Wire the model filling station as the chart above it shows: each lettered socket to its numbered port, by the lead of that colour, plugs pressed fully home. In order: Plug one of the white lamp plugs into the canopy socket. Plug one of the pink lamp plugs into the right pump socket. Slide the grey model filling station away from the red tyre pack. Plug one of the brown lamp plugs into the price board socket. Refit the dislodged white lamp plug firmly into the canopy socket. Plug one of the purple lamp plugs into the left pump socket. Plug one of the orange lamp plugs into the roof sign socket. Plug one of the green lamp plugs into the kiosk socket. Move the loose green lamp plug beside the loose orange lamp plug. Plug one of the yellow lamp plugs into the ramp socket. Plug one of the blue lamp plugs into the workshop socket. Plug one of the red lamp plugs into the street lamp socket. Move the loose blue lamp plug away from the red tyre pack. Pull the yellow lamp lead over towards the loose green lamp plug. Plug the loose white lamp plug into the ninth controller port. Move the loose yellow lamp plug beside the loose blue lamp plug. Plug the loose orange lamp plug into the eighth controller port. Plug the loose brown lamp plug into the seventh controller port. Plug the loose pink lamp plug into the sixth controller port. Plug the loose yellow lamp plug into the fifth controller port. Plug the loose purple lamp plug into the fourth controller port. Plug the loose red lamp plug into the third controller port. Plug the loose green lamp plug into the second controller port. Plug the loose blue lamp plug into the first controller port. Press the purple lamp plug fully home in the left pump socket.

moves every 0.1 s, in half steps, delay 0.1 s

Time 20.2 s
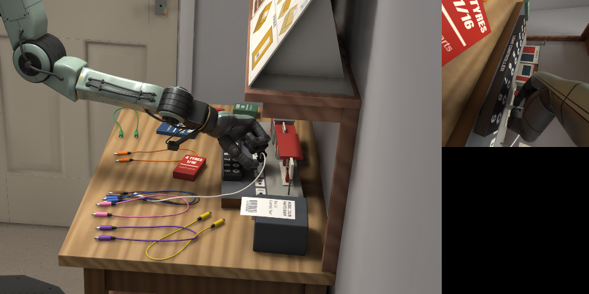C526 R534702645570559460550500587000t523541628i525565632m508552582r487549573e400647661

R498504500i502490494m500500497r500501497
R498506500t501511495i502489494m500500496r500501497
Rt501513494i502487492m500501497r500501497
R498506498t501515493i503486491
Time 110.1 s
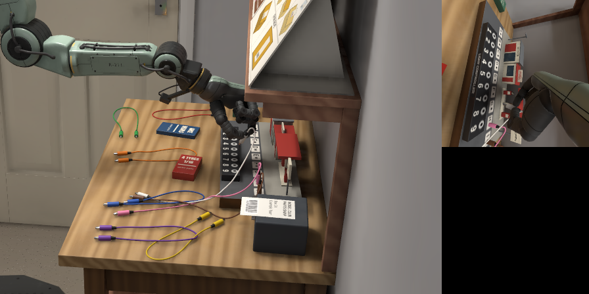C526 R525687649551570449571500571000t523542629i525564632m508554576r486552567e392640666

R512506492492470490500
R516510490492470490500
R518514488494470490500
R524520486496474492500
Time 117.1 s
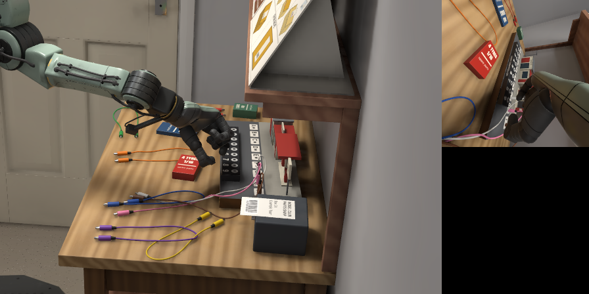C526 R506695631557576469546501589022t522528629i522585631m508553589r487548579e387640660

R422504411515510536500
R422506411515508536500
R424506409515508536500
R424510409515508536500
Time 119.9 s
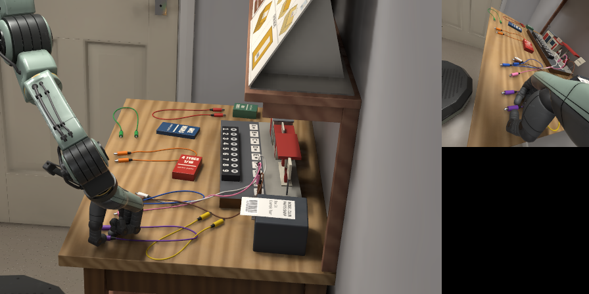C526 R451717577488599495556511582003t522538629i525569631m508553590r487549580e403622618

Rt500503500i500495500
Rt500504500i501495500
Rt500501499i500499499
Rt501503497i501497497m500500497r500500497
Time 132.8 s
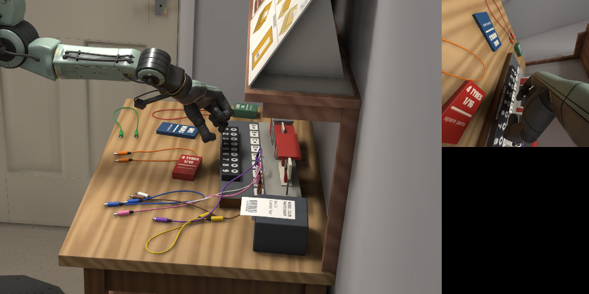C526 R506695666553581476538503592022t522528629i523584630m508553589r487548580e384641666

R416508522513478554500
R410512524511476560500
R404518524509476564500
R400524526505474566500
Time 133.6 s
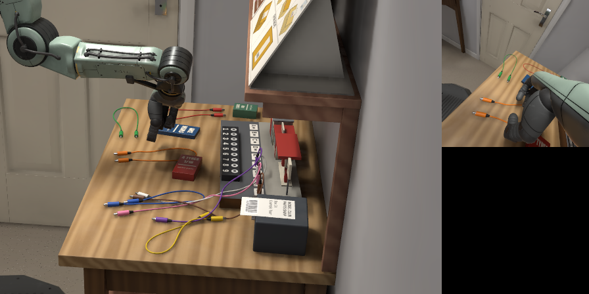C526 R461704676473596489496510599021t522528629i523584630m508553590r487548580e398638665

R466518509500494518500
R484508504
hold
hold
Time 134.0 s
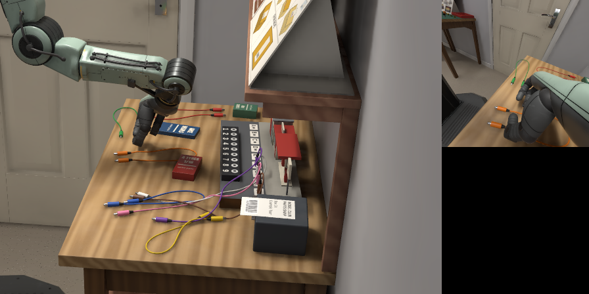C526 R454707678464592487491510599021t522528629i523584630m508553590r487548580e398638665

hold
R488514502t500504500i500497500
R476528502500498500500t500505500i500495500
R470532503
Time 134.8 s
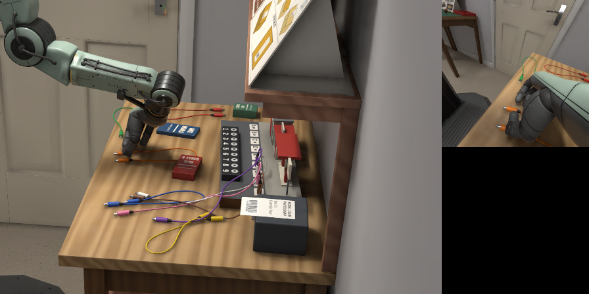C526 R447716678464592487490510599012t522533629i524576630m508553590r487548580e394639666

Rt500504500i500495500
R500502500500500500500i500495500
Rt500504500i501495500
Ri501495500
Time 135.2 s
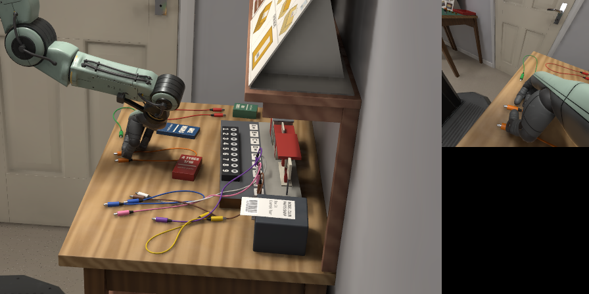C526 R447717678464592487490510599004t523538629i524570631m508553590r487548580e394639666

Rt499503500i500495500
Rt499504500i500495500
Rt499505500i500496500
Rt500501499i500499499
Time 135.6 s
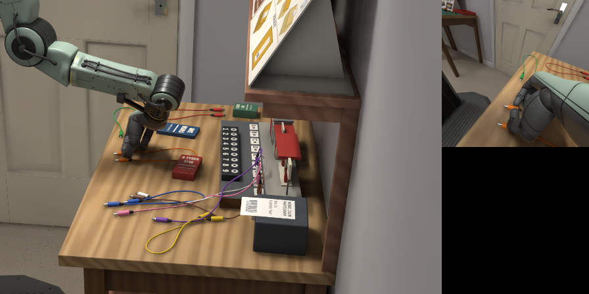C526 R447717678464592487490510599000t523541630i525565631m508553590r487548580e394639666

Rt500502498i501498498m500500498r500500498
Rt500503497i501497497m500499496r500500496
R500500500t500503499i500497499
Rm500500496r500500496
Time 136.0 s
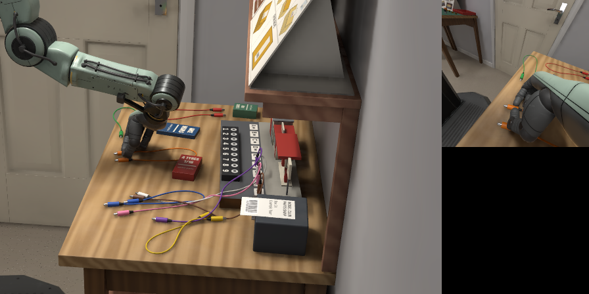C526 R447717678464592487490510599000t523541628i525565630m508552587r487548576e394639666

Rm500500496r500501497
R500498500
R500492500t500504498i501497498m500500497r500501498
R502484500i501496498m500501497r500501498
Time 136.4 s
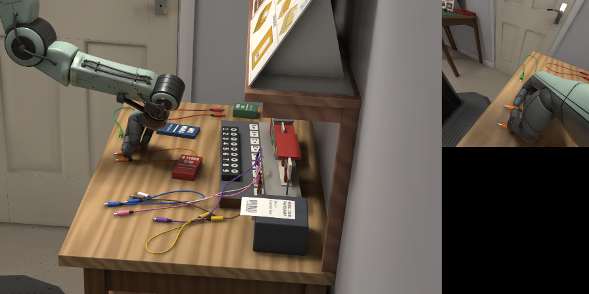C526 R447716678464592487490510599000t522541629i525565631m508552582r487549573e394639666

R510468498500500498500r500501498
R524454496500502494500t500504499m500500498
R542440493502506484500m500500499r500500499
R560430491504508474500t501505498i501495497m500500498r500500498
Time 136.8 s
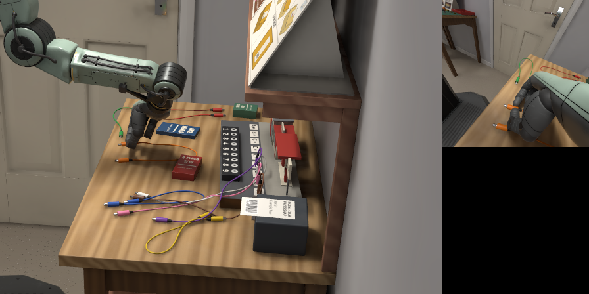C526 R451709678467594488492510599000t523541629i525565631m508553580r487550571e394639666

R576428489503512464500t500504498
R590430488503514456500t501505498r500501498
R600438486503514450500t500506498i501494497m500501498
R606448486501514446500i501493496
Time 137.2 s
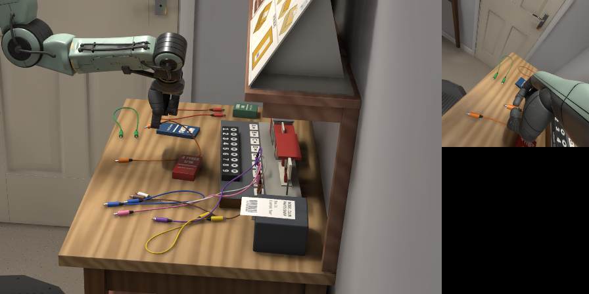C526 R474692675500600493505507600000t523541629i525565631m508553578r487551569e393639664

R610460486499514446500t500507497i501492496r500500499
R614470486497514444500t500508496i501492495m500500499
R616482486495514442500t501508496
R614494486493514442500
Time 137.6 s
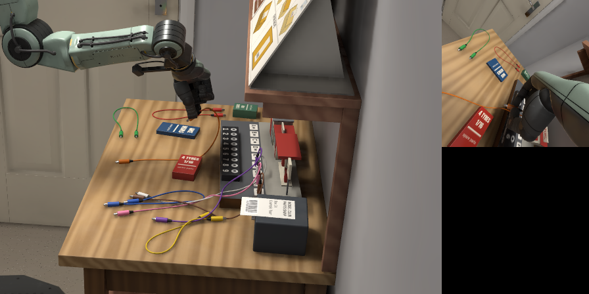C526 R497685672534593490517505598000t523542629i525565631m508554576r487551568e393639664

R608508488493512446500
R600518488491510448500
R592532490491510454500
R584548492491508460500
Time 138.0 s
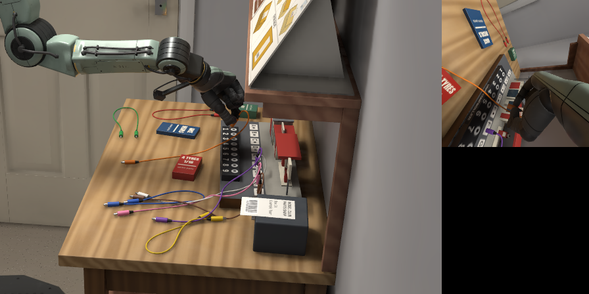C526 R522686669565573481527501596000t523542629i525565631m508554576r487551568e395639664

R564552493491506470500
R542548493496504482500
R522534496498502490500
R508518498
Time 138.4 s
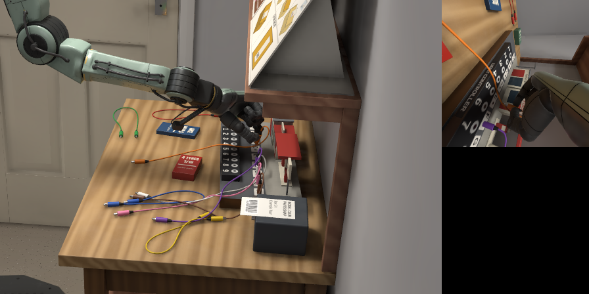C526 R535696668576560475531500595000t523542629i525565631m508554576r487551568e402637664

R500508500
Rt500505498i501494496r499501499
Rt500503499i501496498r499500500
Rm500500501r500500501
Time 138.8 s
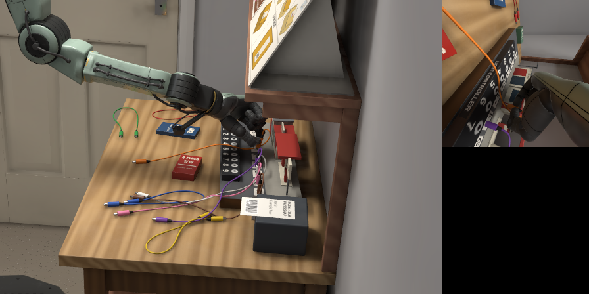C526 R535697667577559475531500595000t523542629i525565631m508554576r486552567e403637664

Ri501495497m500500502r500499502
R504510500i501496497m500499502
R508524500m500499502r500499502
R508528500t500503499i501496498m500499502
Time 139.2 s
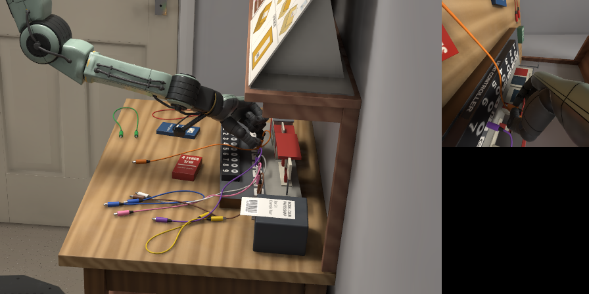C526 R536699667577559475531500595000t523541629i525565631m508553578r486551569e404636664

R504522500m500500502r500500502
R498514500m500500502
R496506500r500500501
R494504500
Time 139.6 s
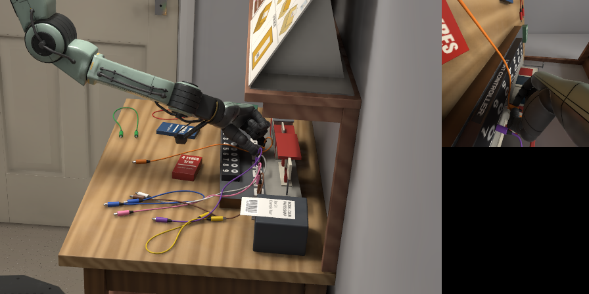C526 R537703667577559475531500595000t522541629i525565631m508553580r486551571e406635663

R494504500t500504498
R494504500t500505498i500495497m500500499r500500499
R492502500t501505498m500501498r500500498
R490502502t501506498i501494497m500501497r500501497
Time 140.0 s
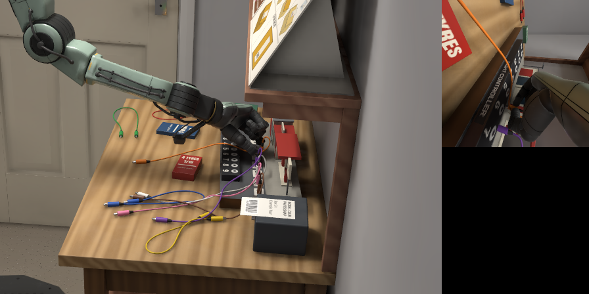C526 R536703667577559475531500595000t521541629i525565631m508553580r486550571e406636663

R490502502t501506497m500501497
R492502502i501493496r500501498
Rm500500498
hold
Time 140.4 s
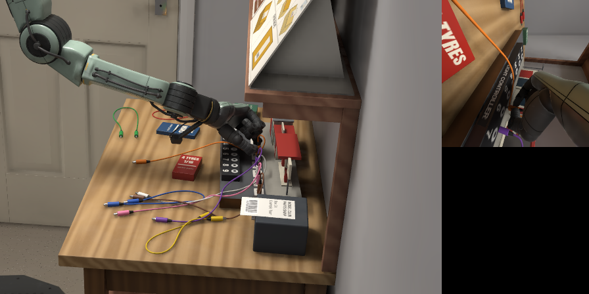C526 R534703668577559475531500595000t522542629i525565632m508554577r486551568e404636664

hold
Rt501506498
hold
Ri501494497
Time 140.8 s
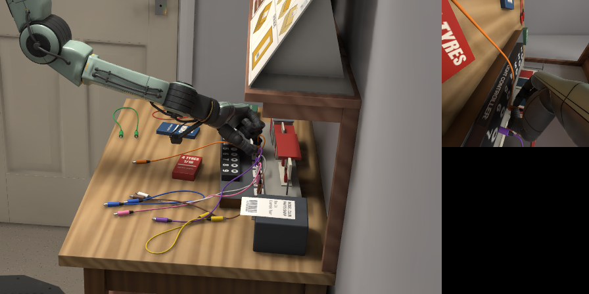C526 R534703668577559475531500595000t522542629i525565632m508554576r486552568e403636664

Rt501507497i501492496
R498500498t502513494i503487492m500500502r500499502
R496502498t503520489i504480486
Rt503519490i504481487m500500501r501500500
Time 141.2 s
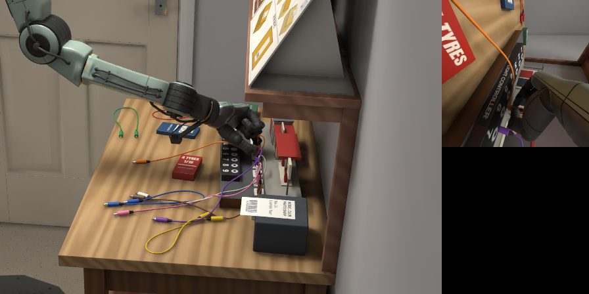C526 R534703668577559475531500595000t522542629i525565632m508554577r486551569e403637664

R498504500t503518491i504482488m500500499r500501499
R498506500t503520489i504480486r500501498
R498508500t504522487i505478484
R498510500m500500499
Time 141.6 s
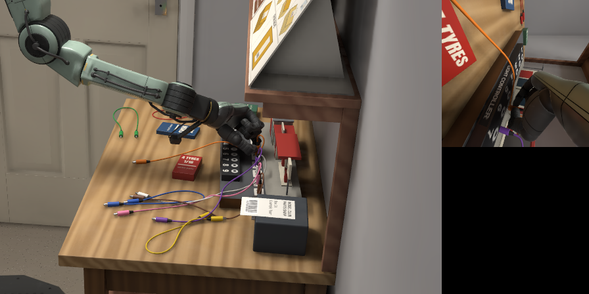C526 R533703668577559475531500595000t521542629i525565632m508554576r486552568e403637664

hold
hold
R500502500t504520489i505479486
R500494500t503517492i504483489
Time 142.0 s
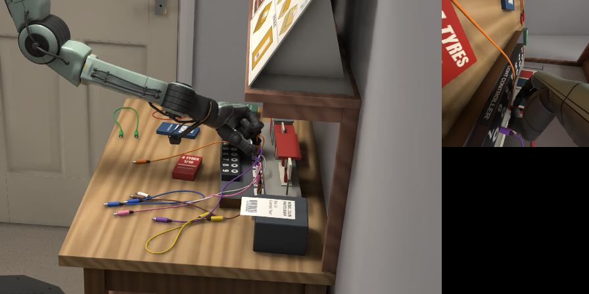C526 R533703668577559475531500595000t522542629i525565632m508554576r486552567e403637664

R502488498t502514493i503485490
R502484498t502511495i503488493m500501499
R500480500t501506497i501492495r500501499
R500480502t501505498i499493496
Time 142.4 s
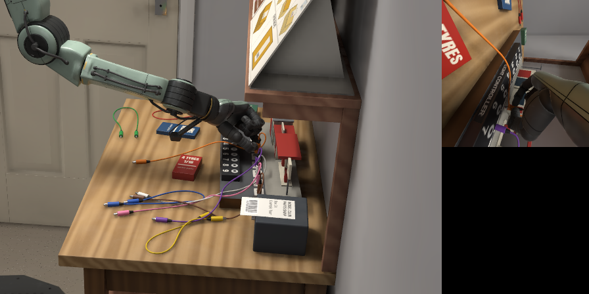C526 R533700667577559475531500595000t522542629i528565633m508555575r486552567e402637664

R500484500i498494496m500499502r500500501
R500488500r500499502
Rt501505498m500499503r500498503
hold
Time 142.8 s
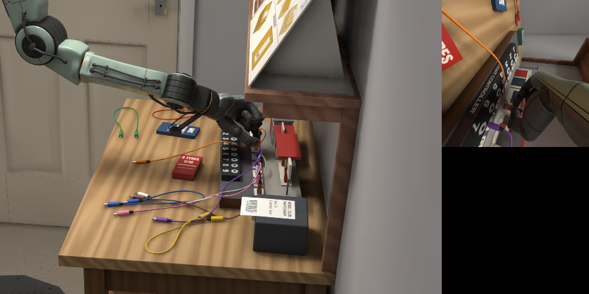C526 R533698667577559475531500595000t522542629i525565632m508554577r486552568e401637664

Rm500500502r500499502
Rm500500502
R502502500i501495497
R504514502r500500501
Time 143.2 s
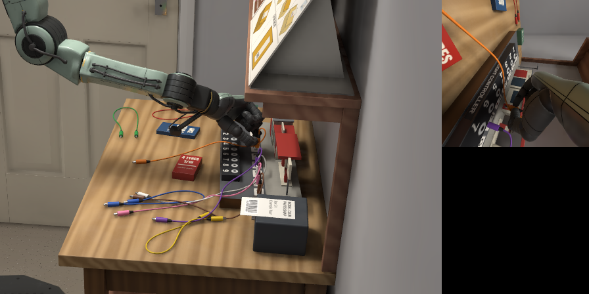C526 R533698667577559475531500595000t522542629i525565632m508553579r486550570e401637664

R506526504m500499501
R504524502r500500501
R500518500i500495497m500500501
R498510500r500499501
